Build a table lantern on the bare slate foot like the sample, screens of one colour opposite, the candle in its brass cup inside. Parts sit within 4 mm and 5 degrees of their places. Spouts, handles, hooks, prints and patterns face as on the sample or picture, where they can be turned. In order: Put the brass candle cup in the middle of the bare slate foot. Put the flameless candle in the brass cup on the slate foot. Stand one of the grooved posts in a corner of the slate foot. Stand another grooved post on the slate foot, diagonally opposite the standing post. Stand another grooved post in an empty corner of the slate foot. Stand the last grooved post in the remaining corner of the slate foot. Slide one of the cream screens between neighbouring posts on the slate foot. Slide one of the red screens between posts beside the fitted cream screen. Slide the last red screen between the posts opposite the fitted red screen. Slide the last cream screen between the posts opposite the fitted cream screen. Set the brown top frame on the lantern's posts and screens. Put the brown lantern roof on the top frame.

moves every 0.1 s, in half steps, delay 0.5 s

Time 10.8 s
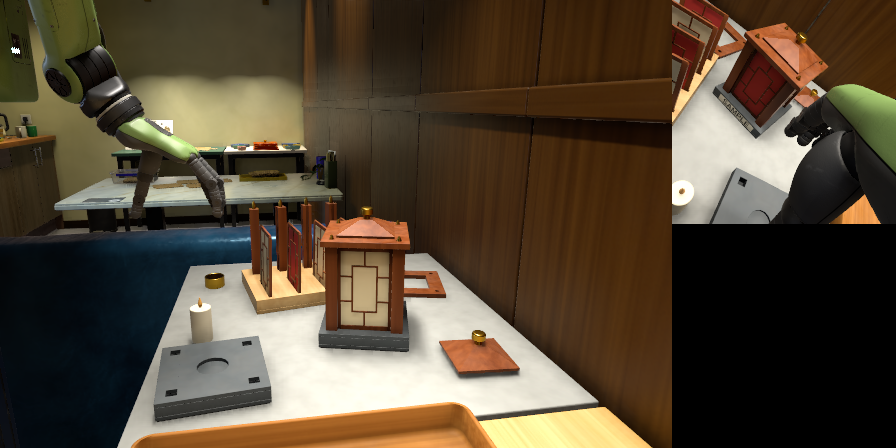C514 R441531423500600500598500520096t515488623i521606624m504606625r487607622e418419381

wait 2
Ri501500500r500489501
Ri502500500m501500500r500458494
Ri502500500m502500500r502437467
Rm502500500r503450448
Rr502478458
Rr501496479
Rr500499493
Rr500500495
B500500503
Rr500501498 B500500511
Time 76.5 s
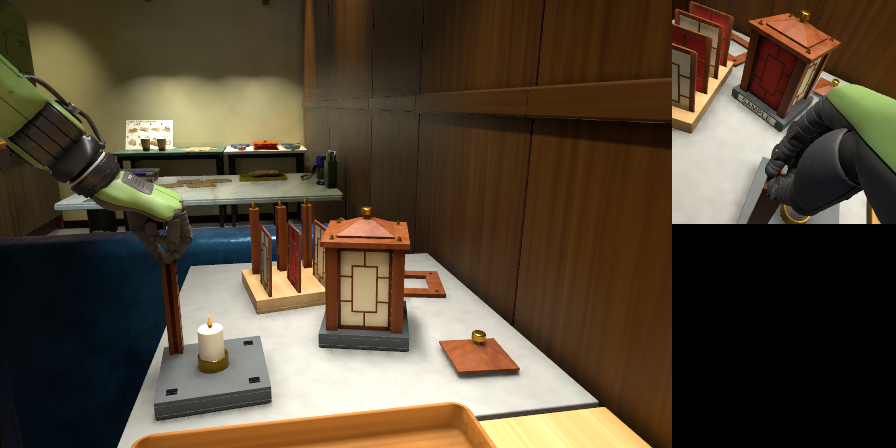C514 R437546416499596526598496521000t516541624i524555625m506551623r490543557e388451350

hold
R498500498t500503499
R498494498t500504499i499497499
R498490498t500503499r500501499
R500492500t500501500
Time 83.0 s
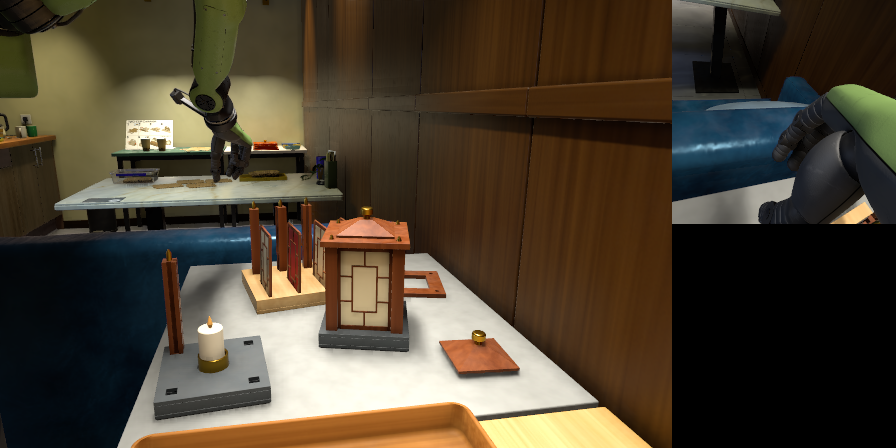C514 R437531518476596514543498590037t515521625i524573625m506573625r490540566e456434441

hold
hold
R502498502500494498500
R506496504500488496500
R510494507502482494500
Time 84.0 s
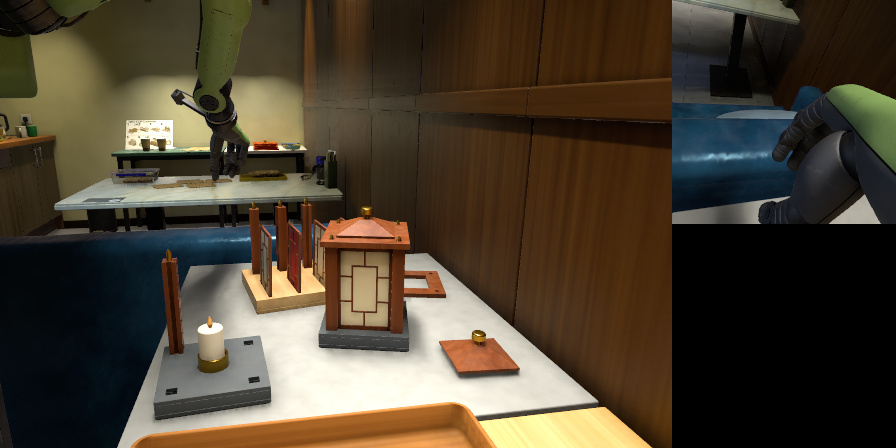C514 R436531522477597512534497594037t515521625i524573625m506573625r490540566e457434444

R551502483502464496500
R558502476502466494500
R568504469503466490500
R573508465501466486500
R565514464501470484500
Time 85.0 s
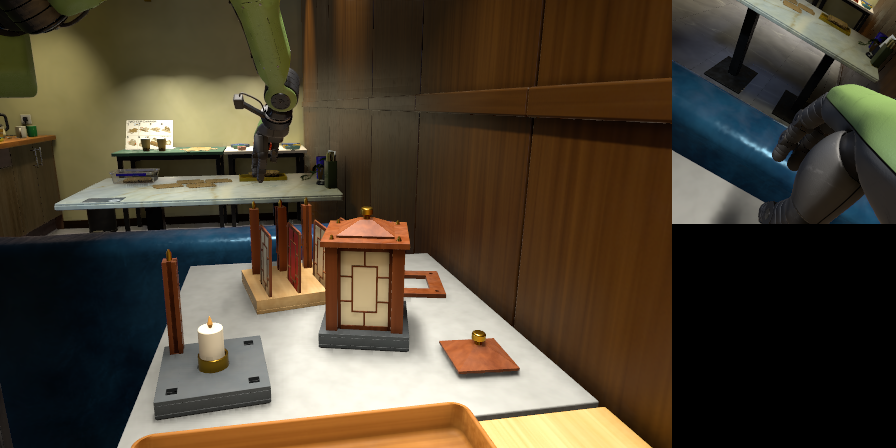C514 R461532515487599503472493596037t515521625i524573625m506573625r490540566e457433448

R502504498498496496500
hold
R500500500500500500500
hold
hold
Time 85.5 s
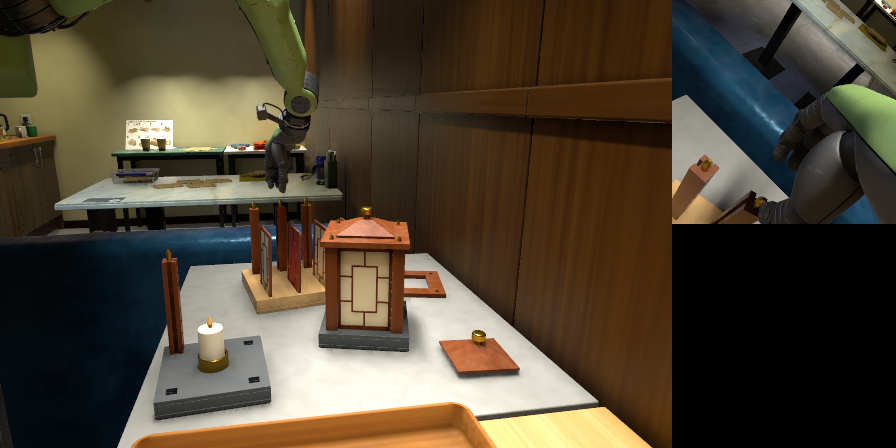C514 R469537510499600500456499590037t515521625i524573625m506573625r490540566e458434451

hold
hold
R498504500
R498518500e500518500
R500534500e500534500
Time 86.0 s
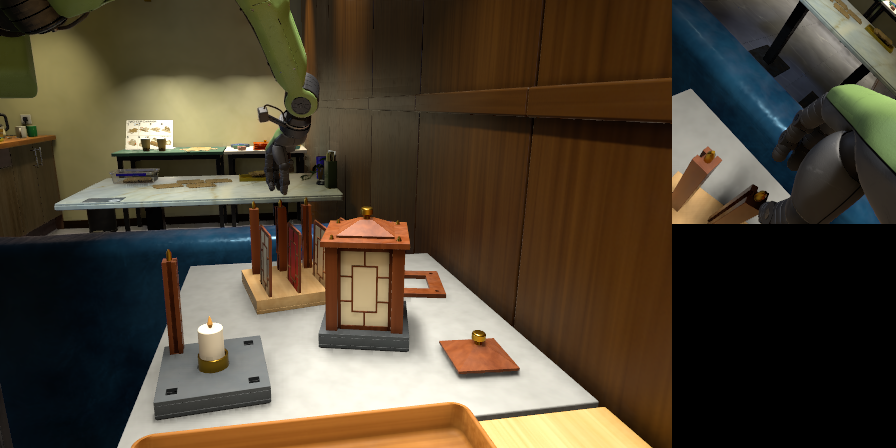C514 R469537509500600500455500589037t515521625i524573625m506573625r490540566e458434451

R500546500e500544500
R502550502e500546500
R500546502e500544502
R500532502e500534500
R500514502e500516500
hold
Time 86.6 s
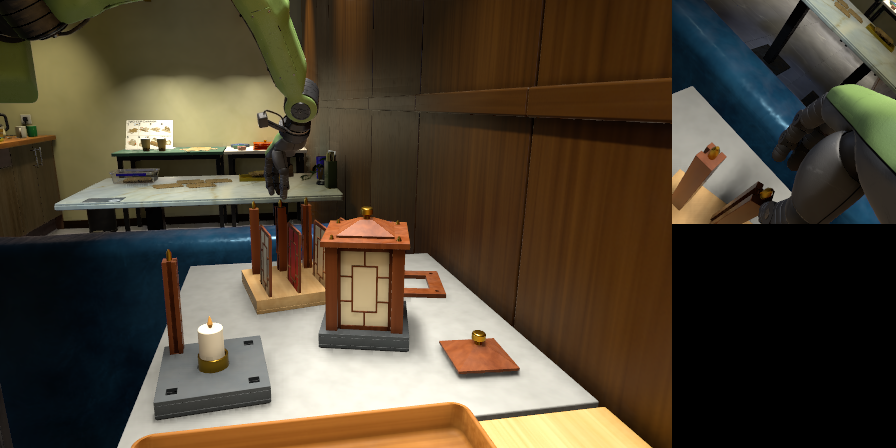C514 R469542509500600500455500589037t515521625i524573625m506573625r490540566e458440451

hold
hold
hold
Rt500505500i500496500m500496500
Rt500506500i500495500m500495500
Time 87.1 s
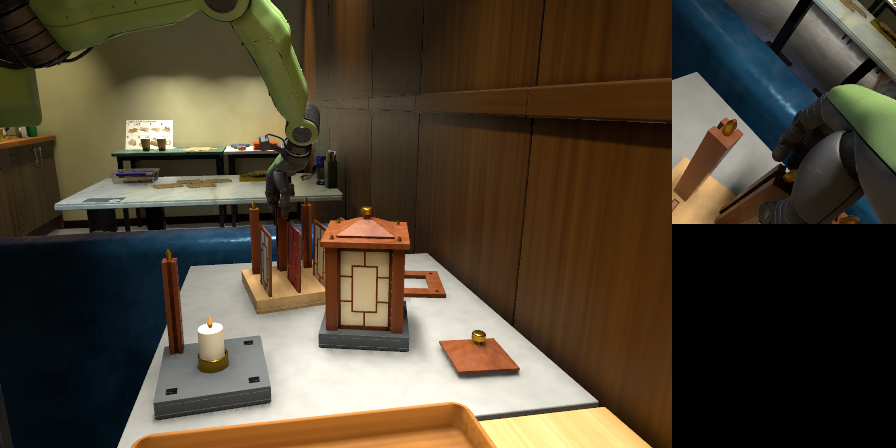C514 R469551509500600500455500589037t515521625i524573625m506573625r490540566e458447451

Rt500506500i500495500m500495500
Rt500505500i500495500m500495500
Rt500505500i500495500m500495500
Rt500505500i500495500m500495500
Rt500505500i500495500m500495500
Rt500501500i500494500m500495500
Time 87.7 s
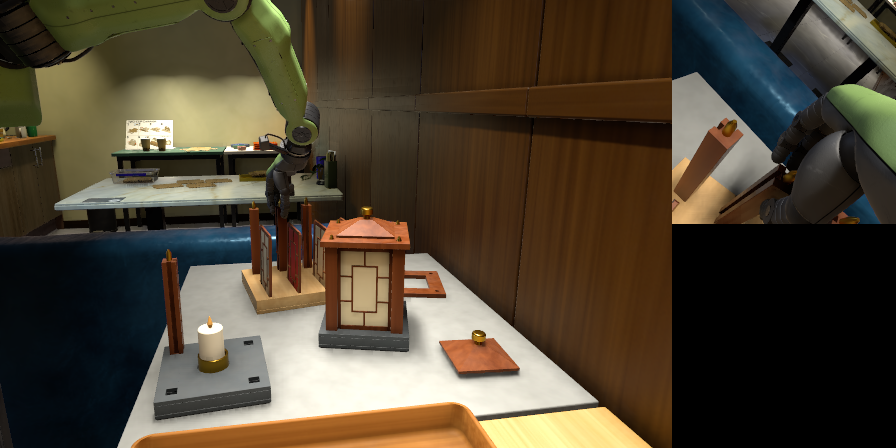C514 R469550509500600500455500589028t515526625i524569625m506569625r490540566e458447451

Rt500506498i500498499m500498499
Rt501515495i499495498m500496498r500501498
Rt502524491i498492496m500493496r500500497
Ri498490497m499491496r500500497
Ri498489496m499490495r500500497
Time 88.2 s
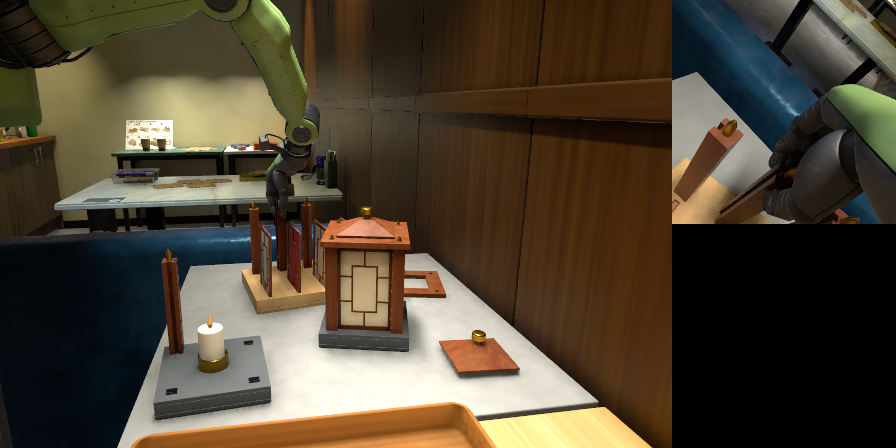C514 R469550509500600500455500589017t515530625i524563626m506563626r490540566e458447451

Rt502521493m499490496r500500497
Ri499488496r500500497
Rr500501497
hold
R500498500r500501498
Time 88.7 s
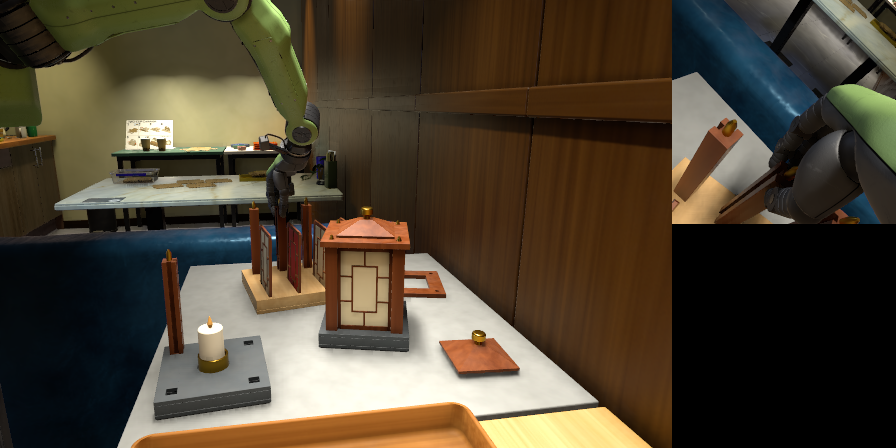C514 R469550509500600500455500589015t515533624i523563625m506563625r490540563e458447451

R500488500e500490500
R500472500r500501498e500472500
R498458500e500460500
R498454500e500456500
R498460498e500460500
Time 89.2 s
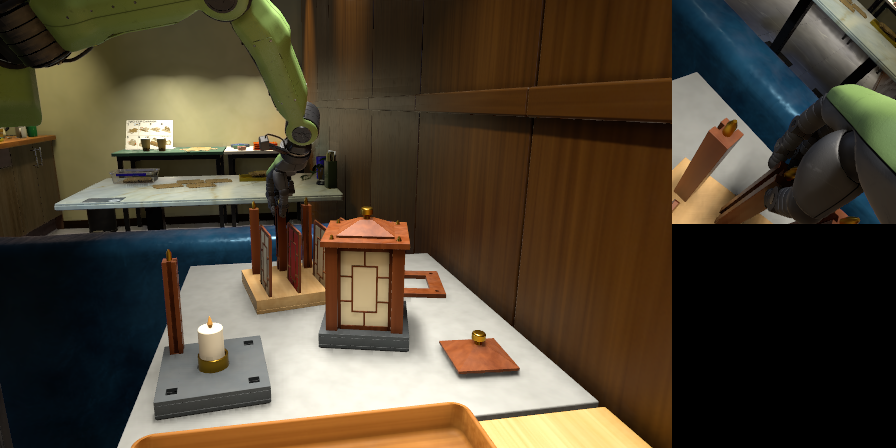C514 R469550509500600500455500589015t515533624i524562625m506563625r490541558e458447451

R498476498e500476500
R500492500
hold
hold
hold
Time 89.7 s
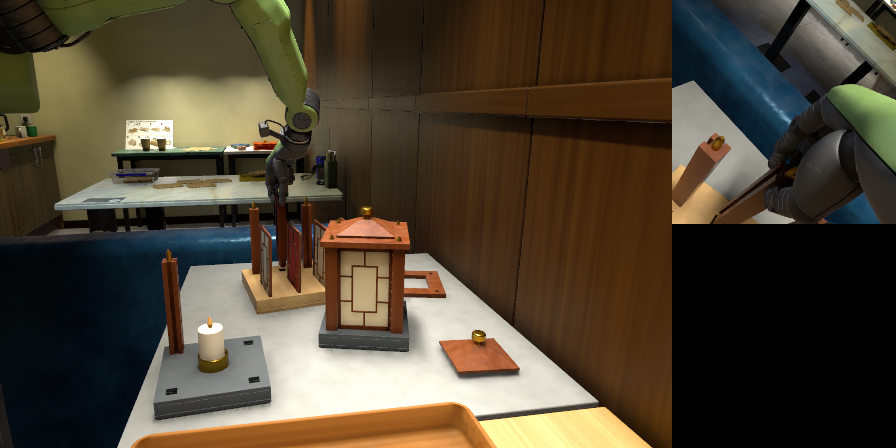C514 R469542509500600500455500589015t515533624i524562625m506563625r490542556e458437451

hold
R502488504502496502500
R504474506504492506500
R503458508507488511500
R505446508509484513500
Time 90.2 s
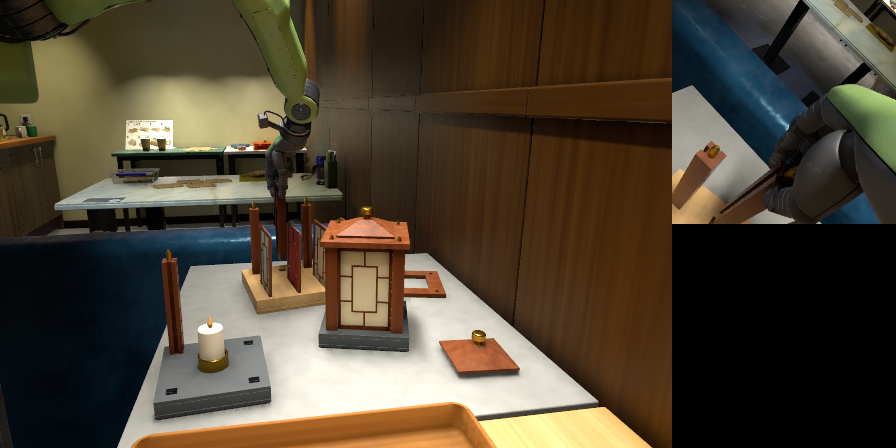C514 R469540509500600500455500589015t515533624i524562625m506563625r490542556e458436451

R508432505509480513500
R510424501509478515500
R510422495509478515500
R513426487509480513500
R515436483507482511500
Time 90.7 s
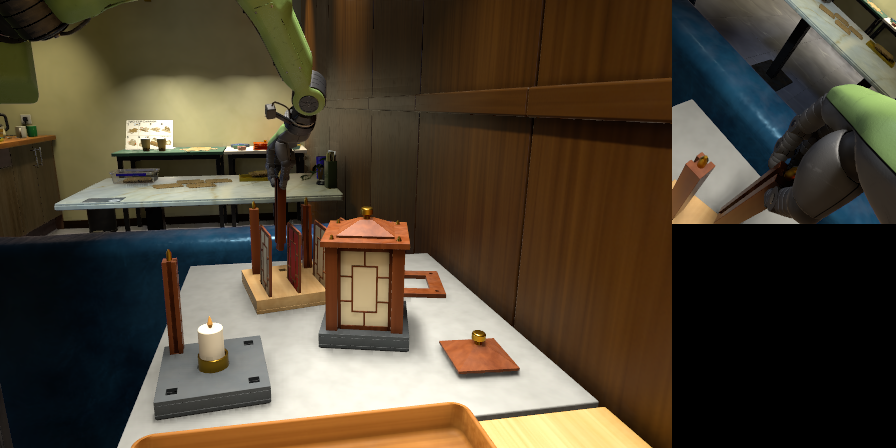C514 R470532511494600505448493585015t515533624i524562625m506563625r490542556e457435450

R513452481503486508500
R511468483502492504500
R509480487502496502500
R505490492
R500496496500498500500
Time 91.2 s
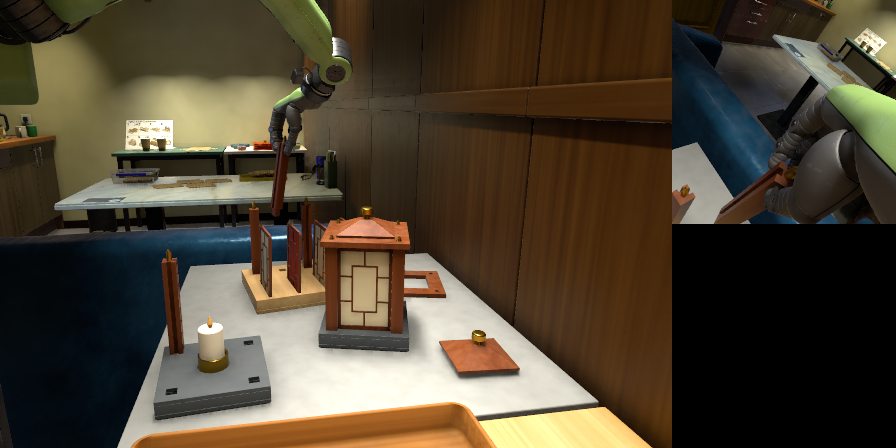C514 R473512509481598510434479573015t515533624i524562625m506563625r490542556e456431450

hold
R500500502
hold
B500500493
B500500480
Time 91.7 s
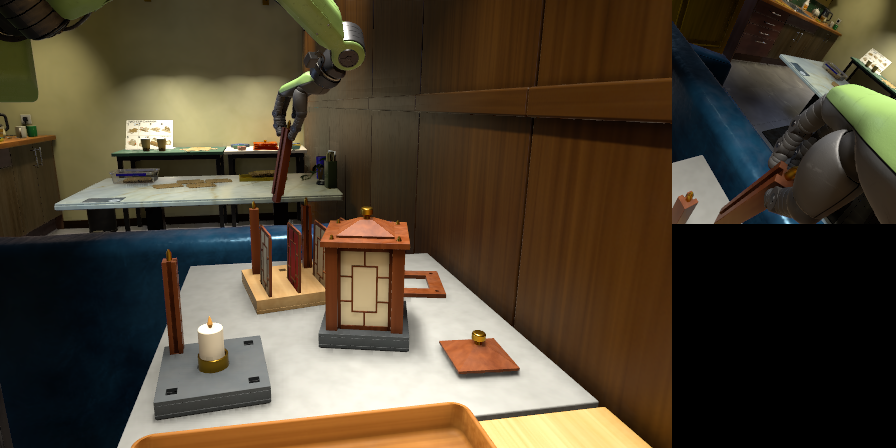C514 R475507506478597511432477569015t515533624i524562625m506563625r490542556e456430450

R500500498 B500500465
B500500452
B500500441
R500500498 B500500433
R500500498 B500500428
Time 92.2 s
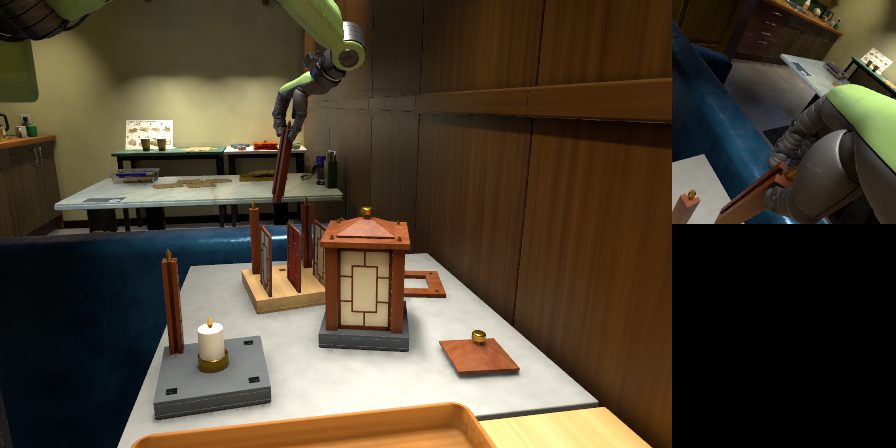C514 R476507503479597511433477571015t515533624i524562625m506563625r490542556e456430447

B500500425
B500500425
B500500428
B500500435
B500500444
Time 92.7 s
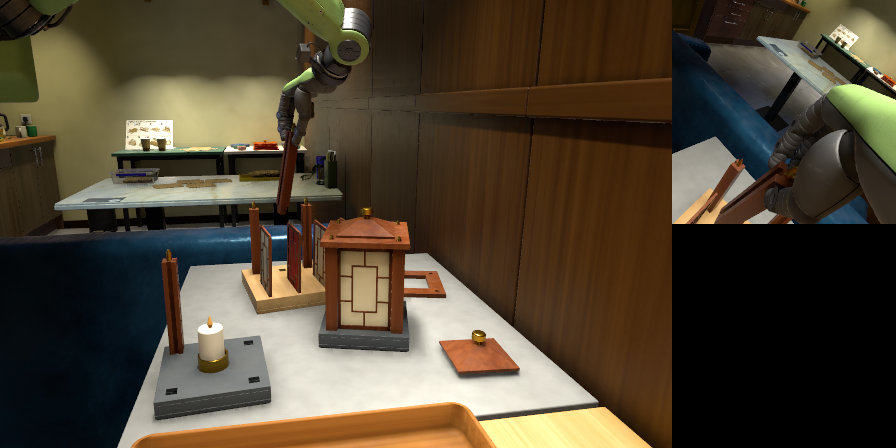C514 R481508469482597516450477584015t515533624i524562625m506563625r490542556e449430420

R500498504 B500500455
B500500468
B500500482
hold
R502500506
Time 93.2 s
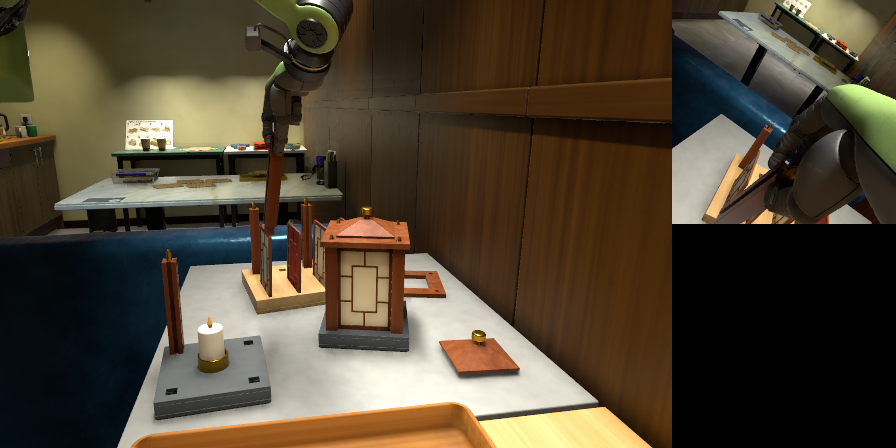C514 R476508431486597520473477593015t515533624i524562625m506563625r490542556e433430391

hold
R500498502
hold
hold
R500500500
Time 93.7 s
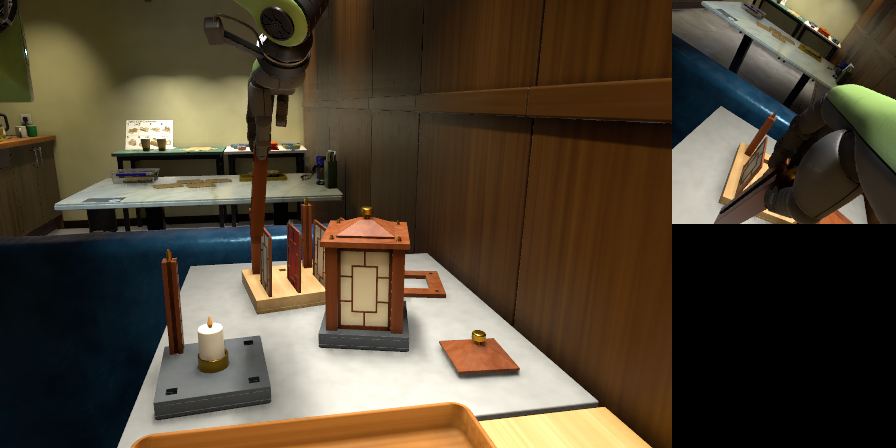C514 R474508422488597521479477595015t515533624i524562625m506563625r490542556e428430384

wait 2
R501492486502498500500
R504486470502496500500
R503488452502494500500
R502498438502496498500
R499518428500498498500
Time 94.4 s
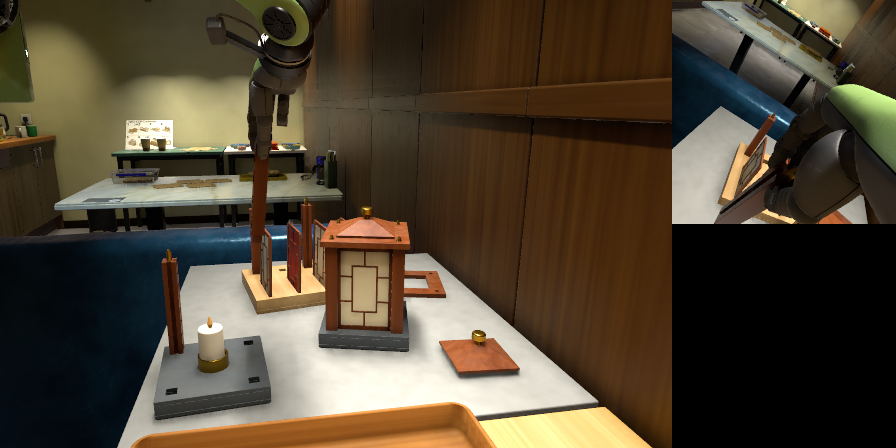C514 R474507422487597521479477595015t515533624i524562625m506563625r490542556e428430385

R495540425496500496500
R496564444490502493500
R494580464485504491500
R496588478483502491500
R493586485481500489500
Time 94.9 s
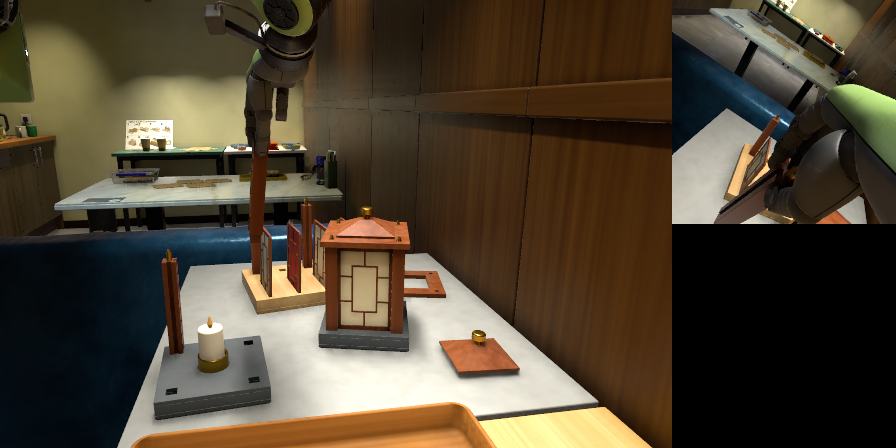C514 R475506411488597522475475594015t515533624i524562625m506563625r490542556e428434383

R493574491483500491500
R492558493486498493500
R492542495490498493500
R494526498494500496500
R498512498496500498500
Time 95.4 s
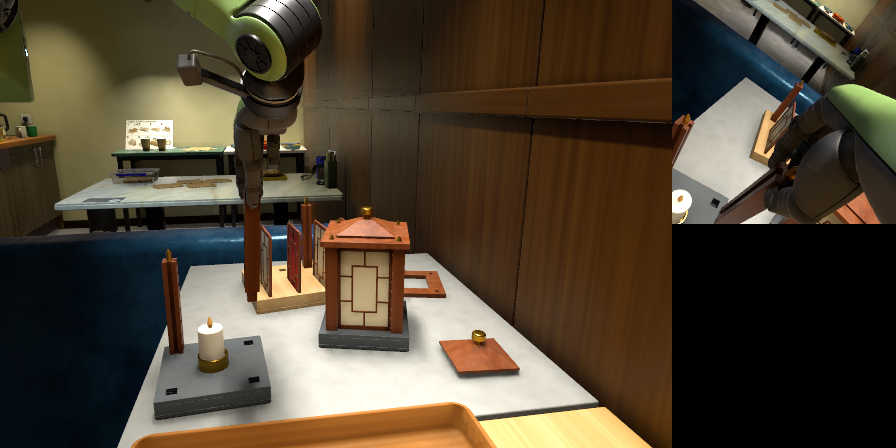C514 R473525398495599512476487596015t515533624i524562625m506563625r490542556e429441382

R500504500
hold
Ri497488496r500501500
hold
R498496500
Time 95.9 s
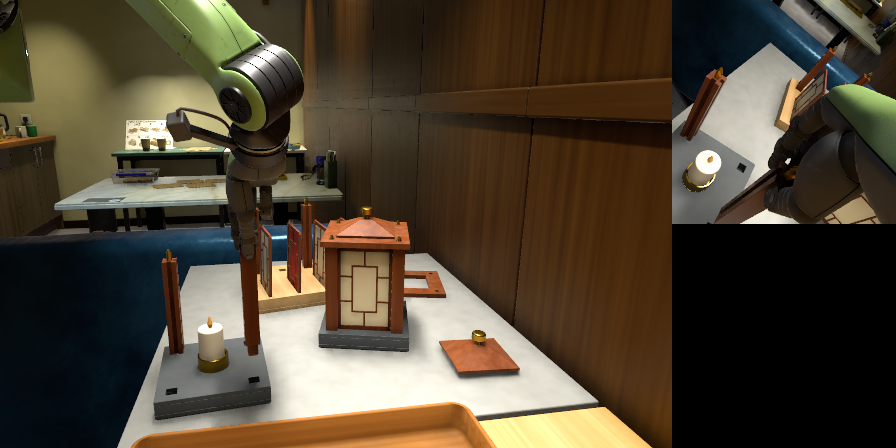C514 R472538397500600502475498597015t515533624i524562625m506563625r490542556e429443383

R498496500502500500500
hold
hold
hold
hold
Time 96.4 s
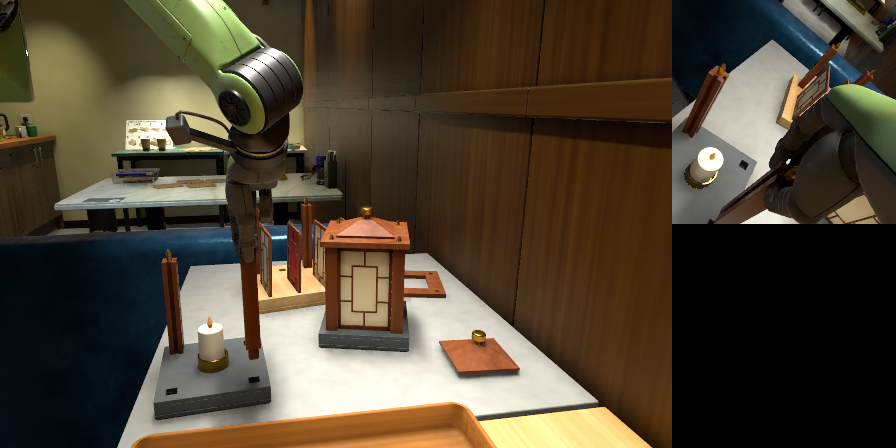C514 R472538397500600502474499597015t515533624i523562625m506562625r490543556e430442383

R500504500
R500516500e500518500
R500532500e500532500
R500538500e500540500
R502532500e500534500
R502516500
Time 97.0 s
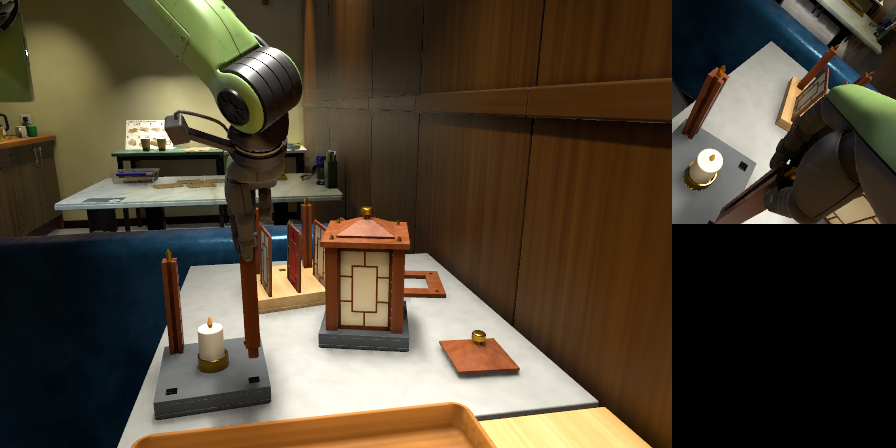C514 R472538396500600503474498597015t515533624i522562625m506562625r490543556e429443383

R500502502
hold
hold
hold
R500498500500498502500
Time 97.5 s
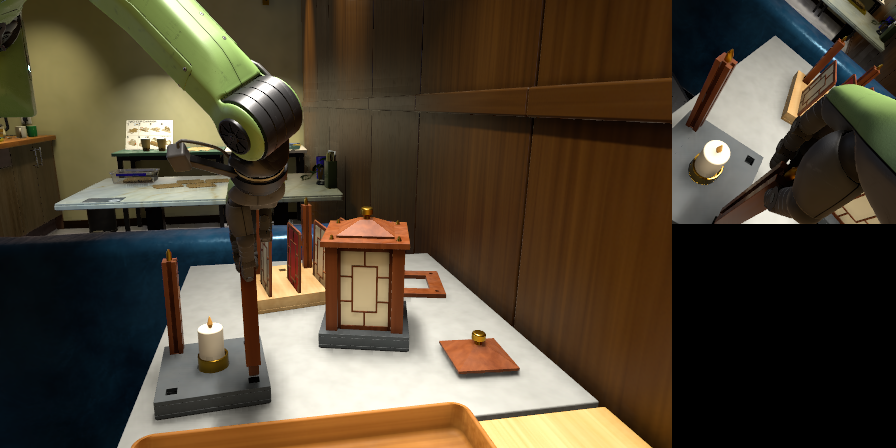C514 R472546396500600503474498597015t515533624i522562625m506562625r490543556e429451383

R500496500500494502500t501520493i499488496m500490495
hold
hold
hold
R498502498
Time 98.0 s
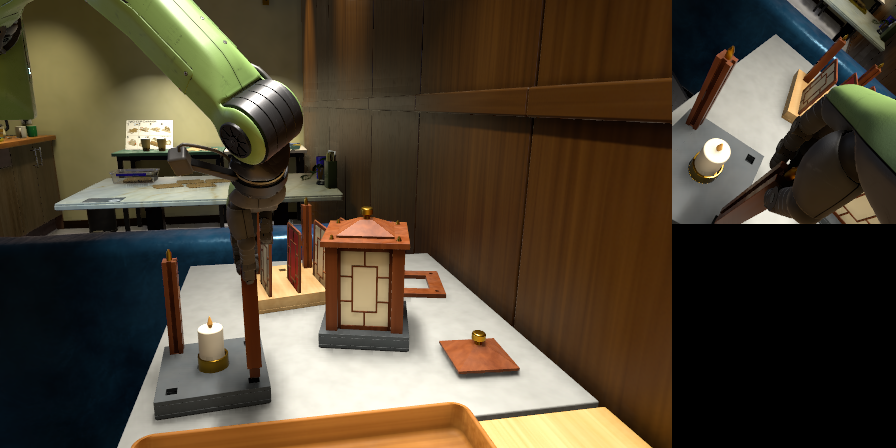C514 R472545396500600502474498596015t515533624i522562625m506562625r490543556e430450383

R496504496
hold
hold
hold
R500502500
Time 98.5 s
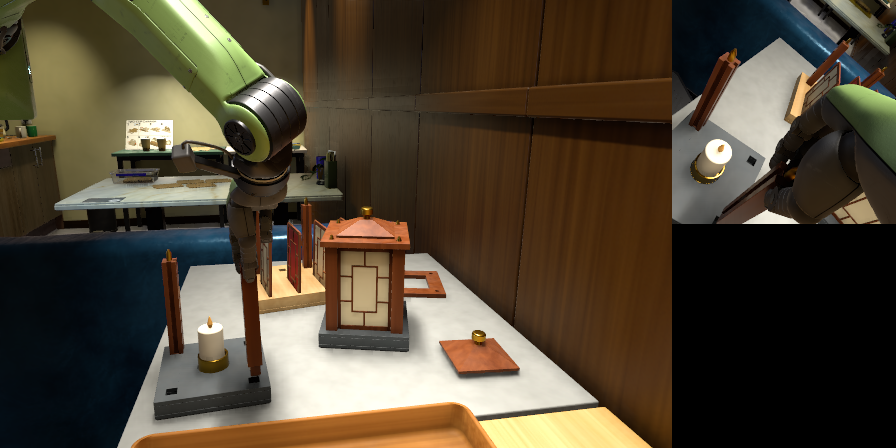C514 R472545396500600502472498596015t515533624i523562625m506562625r490543556e430450384

R500510500e502512502
R500516500e502516502
R500512500e502512502
hold
hold
Rt501519494i499489497m500491497
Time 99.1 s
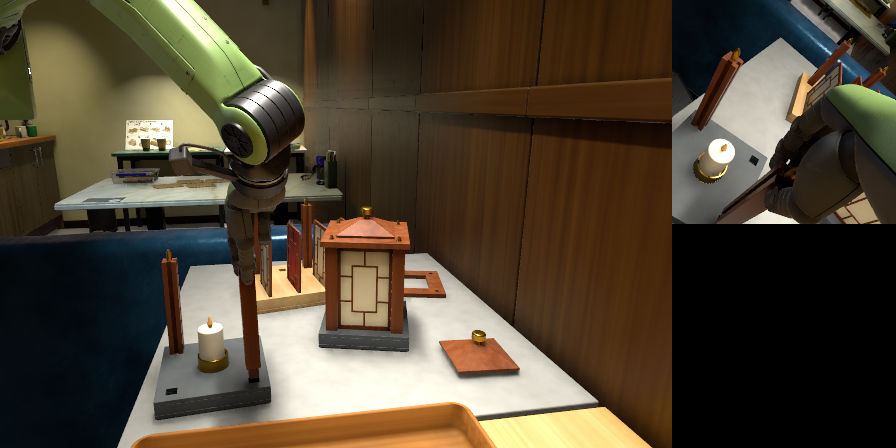C514 R471546396499600502472498596015t515533624i523562625m506562625r490543556e430452383

Rt500508498i500495499m500496499
Rt500499500i500501500m500501500
Rt500498500i500502500m500502500
Rt500498500i499503500m500503500
Rt500497500i500504500m500504500
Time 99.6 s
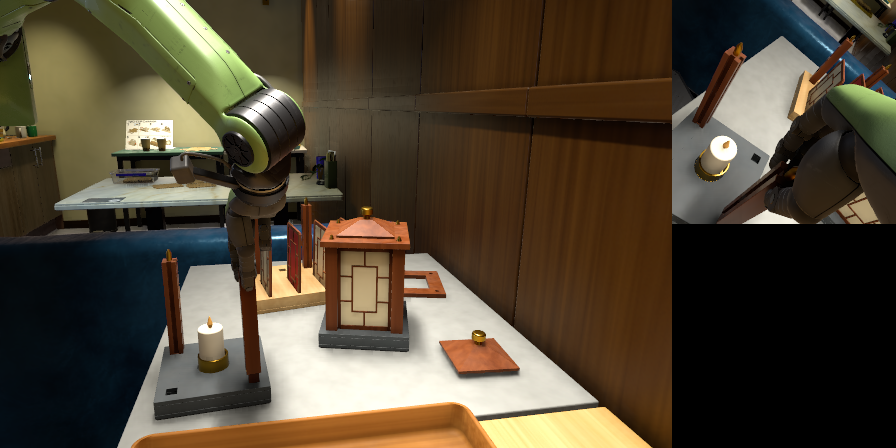C514 R471548396499600502472498596015t515533624i523562625m506562624r490543556e430453383

Rt500495500i500504500m500504500r500499503
Rm500502500r500498506
Ri501501500r500497507
Rr500498506
hold
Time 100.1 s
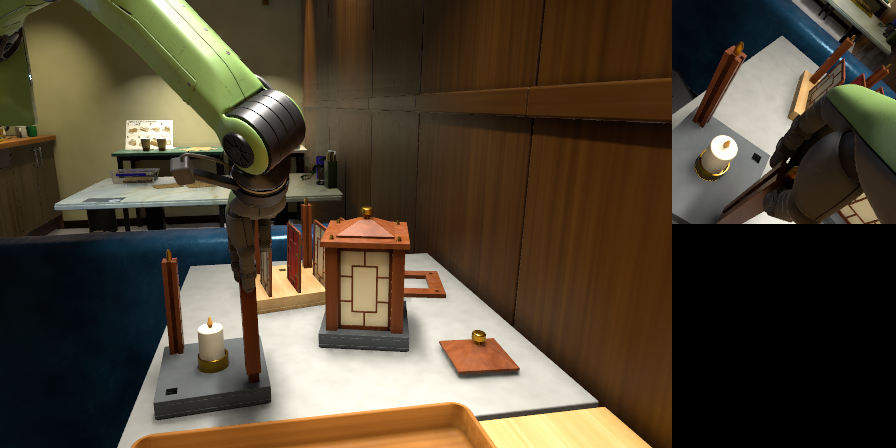C514 R471548396499600502472498596021t515529625i523565625m506566625r490543556e430453383

Rm500501501r500500502
hold
Rr500500501
hold
hold
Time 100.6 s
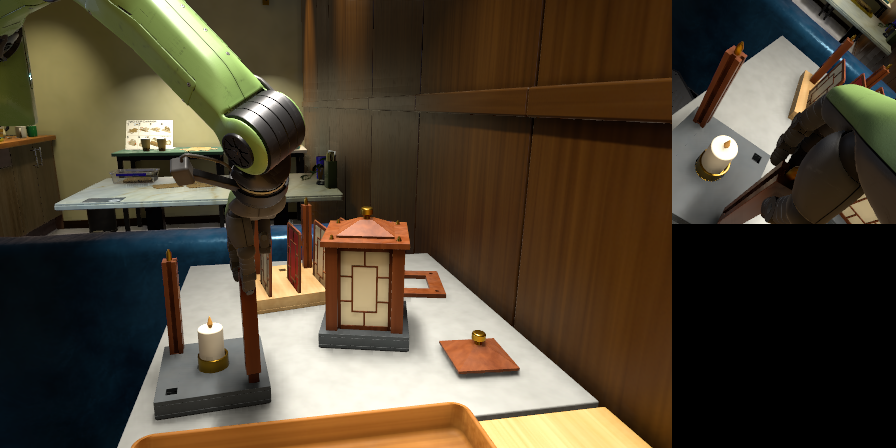C514 R471548396499600502472498596028t515525625i524568625m506568625r490540565e430453383

R500494502e502492502
R500480502e502480502
R500468502e502468502
R498466500e502466502
R498480500e500478500
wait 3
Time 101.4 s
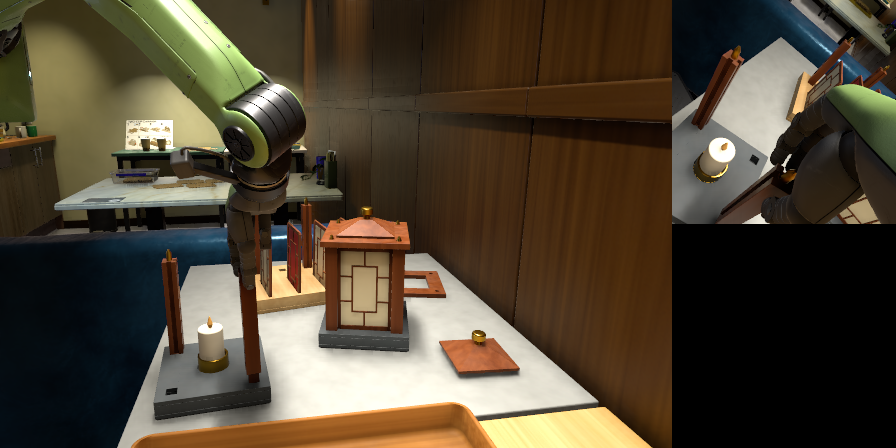C514 R471544396499600502472498596028t515525625i524568625m506569626r490540566e430450383

hold
Rt500502500i500499500m500498500
R504498498498500500500t500506500i500495500m500494500
R506498496498502498500
Rt500505500i500495500m500494500
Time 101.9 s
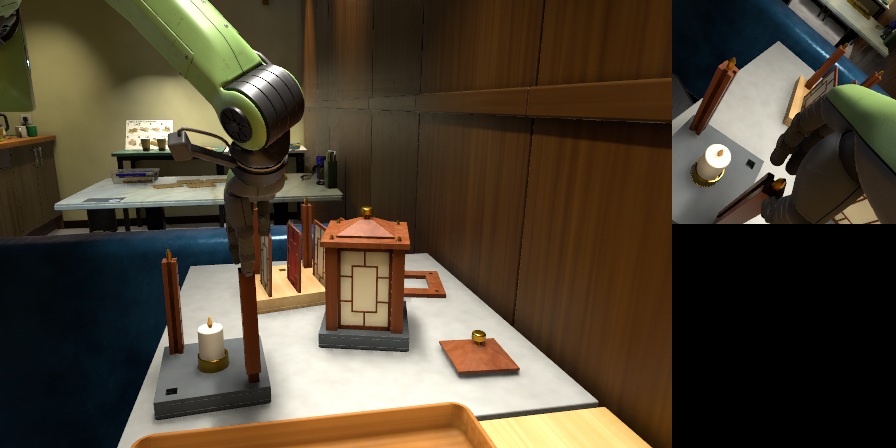C514 R471542396499600502472498596028t515525625i524568625m506569626r490540566e430447383

R502500500t500505500i500495500m500494500
R500500500498500500500t500505500i500495500m500494500
Rt500505500i500494500m500495500
Rt500503499i500498499m500498499
Rt501507498i499496499m500496498r500500498
R500510500t500501500i500499500m500499500r500501500e500510500
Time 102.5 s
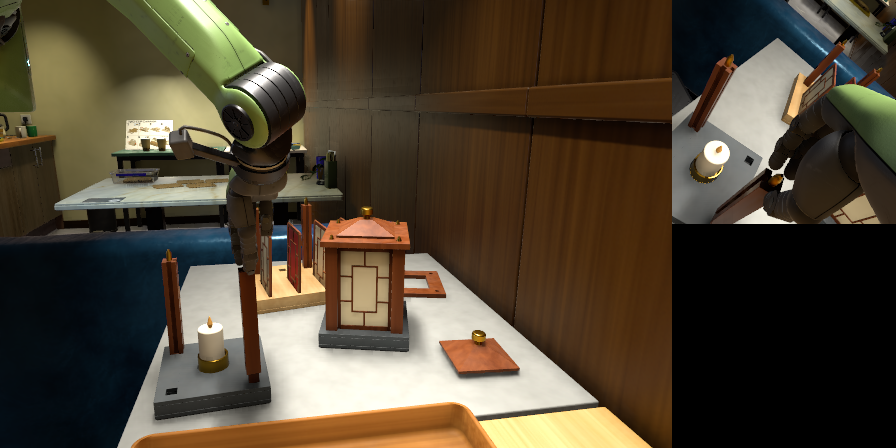C514 R472542395500600502473499596016t515531625i524562626m506562626r490540566e430447383

R500526500i499500500r500500501e500526500
R500540500t500504499i500499500m500499500r500501500e500538500
R500548498t501510497i500499500m500498499r500500497e498538498
R502542494t502511496i500499500e498526498
Rt502512496i500498500m500498499r500500497
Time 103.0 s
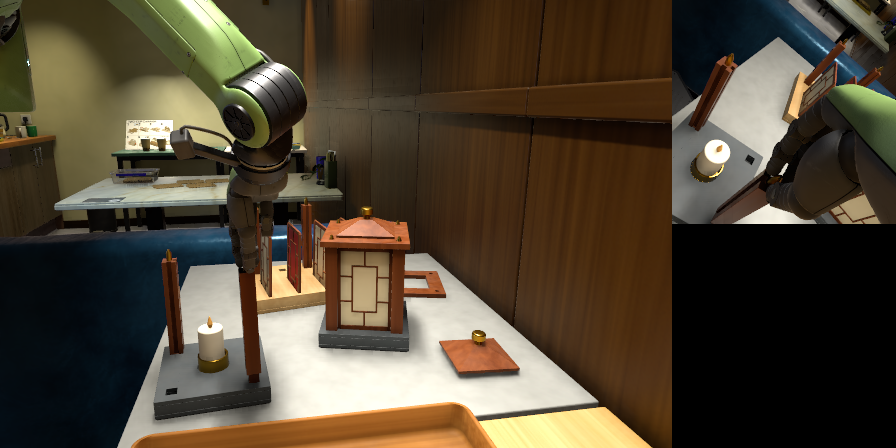C514 R472542395500600501473499596003t515538624i524557625m506555625r490540565e430447384

Rt502512496m500498499r500500497
hold
Rr500500497
hold
R498518494t502512496r500501497
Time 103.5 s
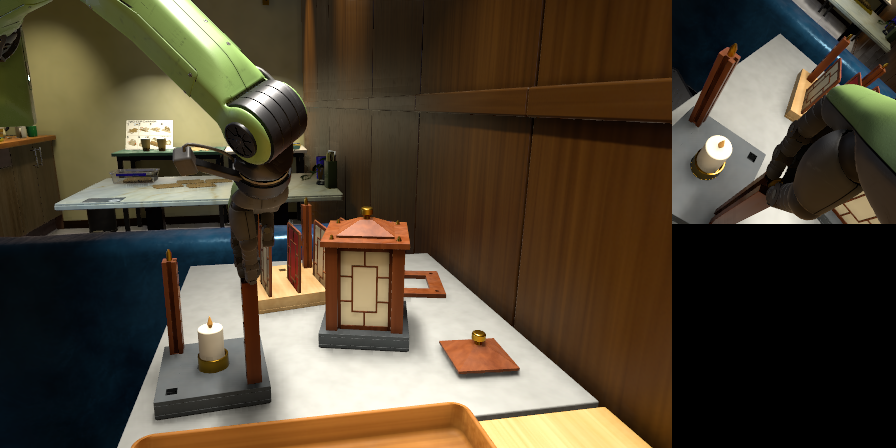C514 R473546396500600501472499596002t514536624i523554624m506552624r490541563e430453384

R498508494e498490496
R496498494e498482498
R496496496t501509497r500501498
Rt501507498
Rt501502500i499498499m500502501r500501499
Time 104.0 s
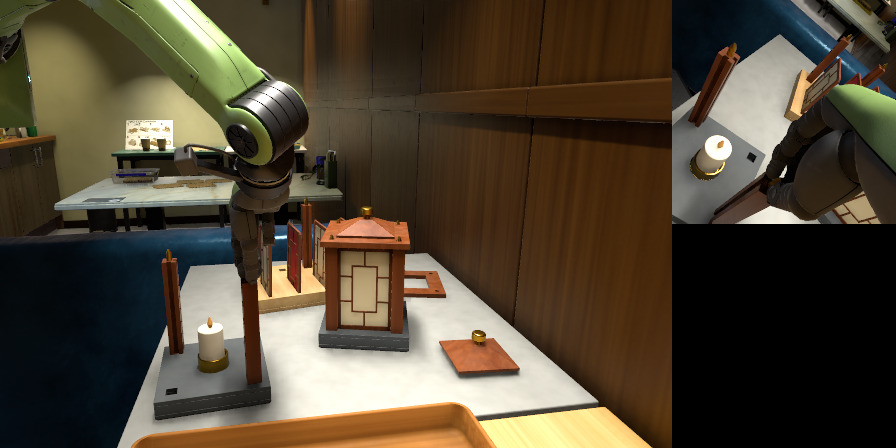C514 R473546396500600501472499596000t514537624i523554624m506550623r490541558e430453384

Rt501501500r500500502
Rr500499503
Rm500501501r500499503
R500498504i499497499r500499502
R502498506r500500502
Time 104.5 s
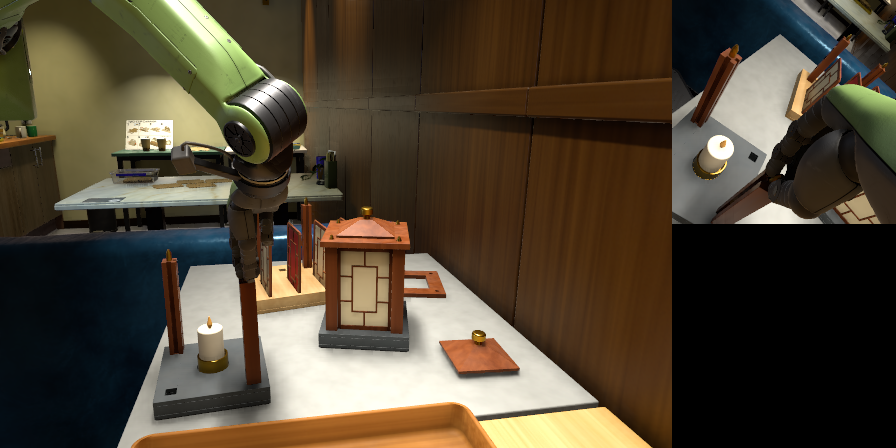C514 R472545395500600501473499596000t515539624i524556625m506551623r490543556e430451384

R501498508
R502498504r500500501
hold
Rt500502500
Rr500500501
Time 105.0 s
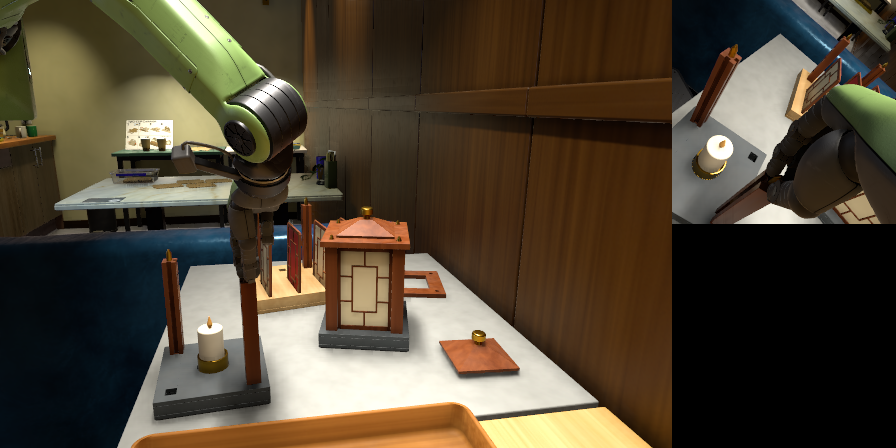C514 R472545396500600501473499596001t515538624i523556625m506553625r490541560e430450384

Rt500501500i500499500
Rt500500499i500501500r500500499
Rt500499500i500502500m500502500r500500499
Rt500497500i500503500m500503500
Rt500496500i500504500m500505500
Rt501491500i500509500m500511500r500500502
Rt501486500i500514500m500516501r500499504
Ri500511500m500514501r500499504
Rr500499503
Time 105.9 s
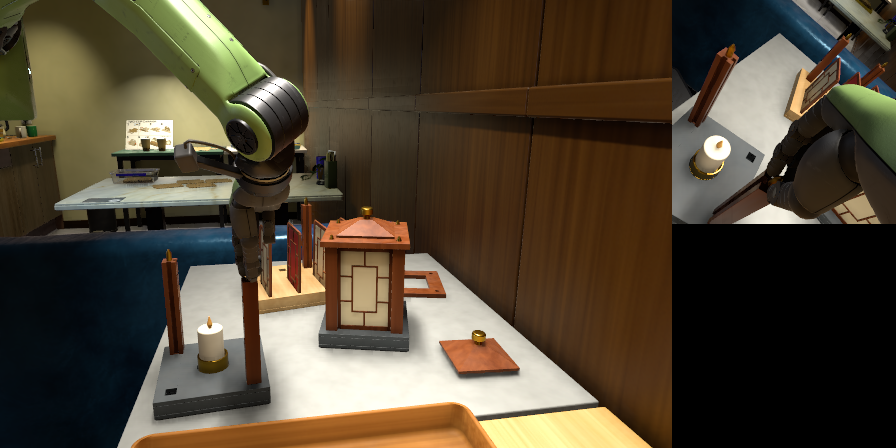C514 R473545396500600501473499596004t514537624i523557625m506554624r490541560e430450384

Rt500497500r500500502
hold
Rr500500501
hold
hold
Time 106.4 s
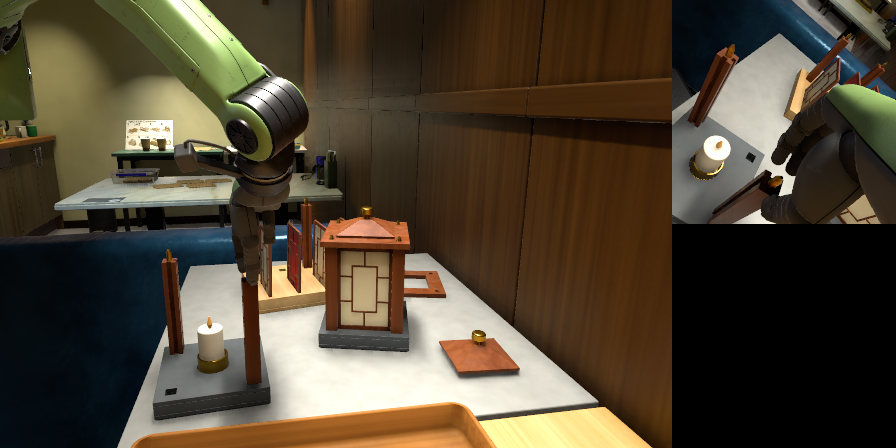C514 R473545396500600501473499596034t515523624i523572625m506571625r490540564e430450384

R500496502
R500482502e500482500
R500464500e500464500
R498452500e500454500
R496446502e500454500
R498446502e500454500
R498452500e500456500
R498464500e500458500
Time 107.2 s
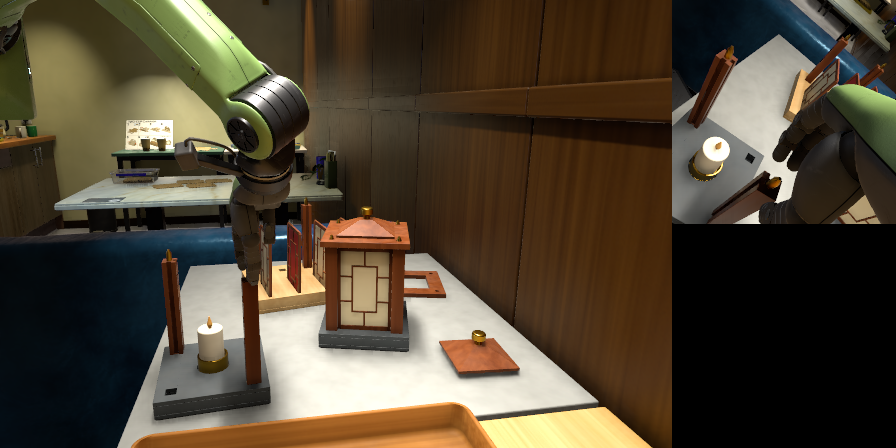C514 R473542396500600501473499596037t515521624i523573625m506573625r490540566e430447384

R496482500e500474498
hold
hold
hold
hold
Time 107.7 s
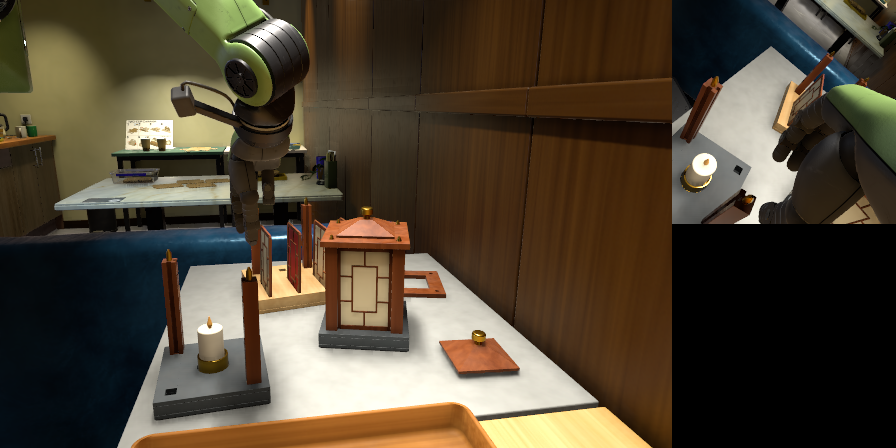C514 R473529396500600501473499596037t515521624i523573625m506573625r490540566e430434384

hold
R500498502 B500500505
B500500516
B500500530
R502500504 B500500544
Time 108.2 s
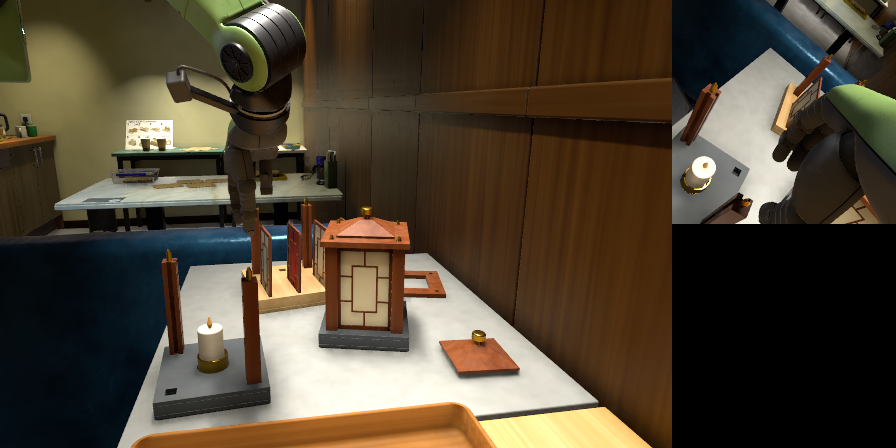C514 R472528396500600501473499596037t515521624i523573625m506573625r490540566e430433384

R502500506 B500500555
B500500564
B500500570
R500498502 B500500575
B500500576
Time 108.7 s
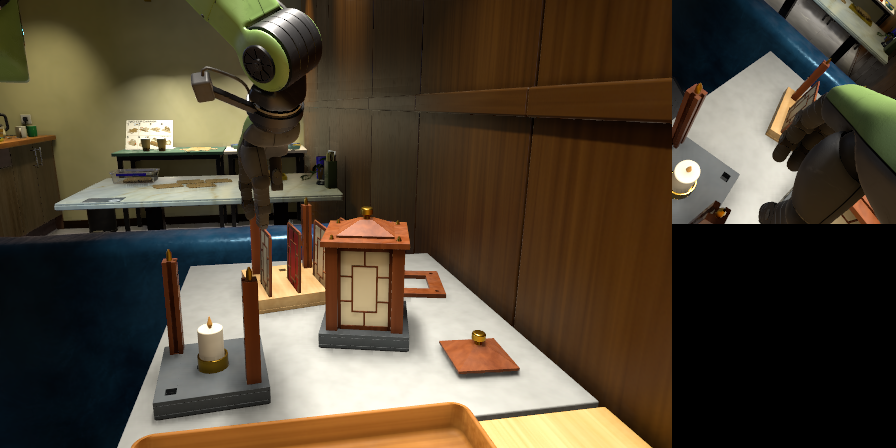C514 R477528407500600501465499594037t515521624i523573625m506573625r490540566e436433392

B500500576
B500500574
B500500568
B500500560
B500500550
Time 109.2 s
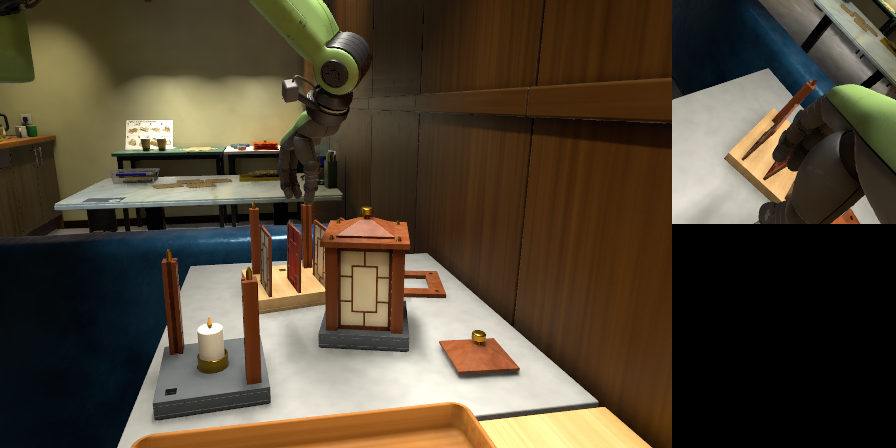C514 R488528449500600501442499582037t515521624i523573625m506573625r490540566e452433423

R500500498 B500500538
B500500525
R500500496 B500500511
hold
R500500496
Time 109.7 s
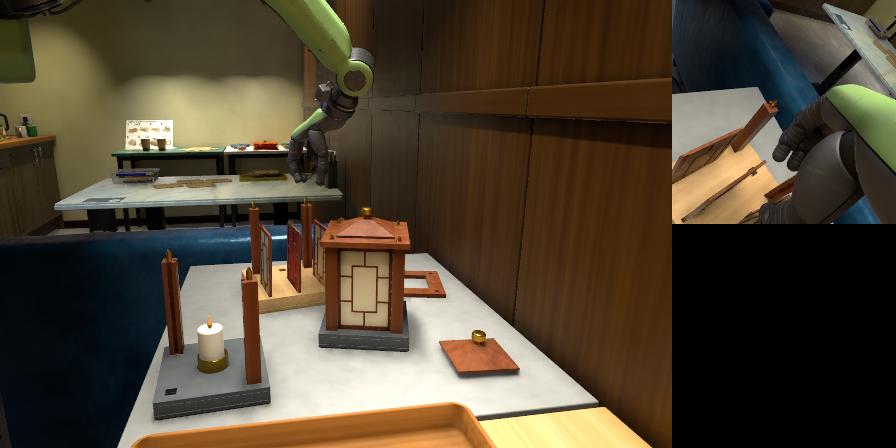C514 R487528487500600501424500565037t515521624i523573625m506573625r490540566e459433453

hold
hold
hold
R497500508500506500500
R497500514500512500500
